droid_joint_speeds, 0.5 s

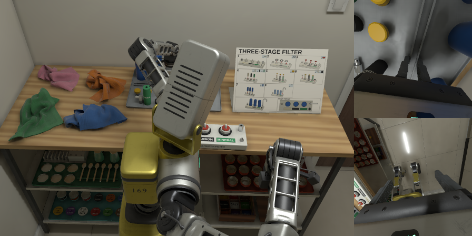R joints 132 44 -94 117 -52 98 -105, 309 -142 1113, 0 0 -100, 0 -100 0, 110. L joints 56 131 -100 81 -59 61 117, 6 690 873, 0 -1 -100, 4 100 -1, 22. Torso joints 364. Base. Camera 43 -676 1938, 0 72 -69, 100 1 1

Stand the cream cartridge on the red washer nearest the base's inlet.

[0.00, 0.00, 0.00, 0.00, 0.00, 0.00, 0.00, 0.00, 0.00, 0.00, -0.01, -0.01, 0.00, -0.03, 0.04, 1.00, 0.000, 0.000, 0.000, 0.000]
